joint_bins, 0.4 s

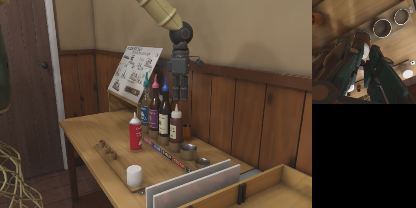R joints 134 16 -5 88 -11 -45 30, 815 -421 253, 0 0 -100, -60 -80 0, 12. Torso joints 713. Camera 364 -1266 481, 37 89 -26, 92 -38 -1

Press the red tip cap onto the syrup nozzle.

127 128 129 126 128 127 128 0 128
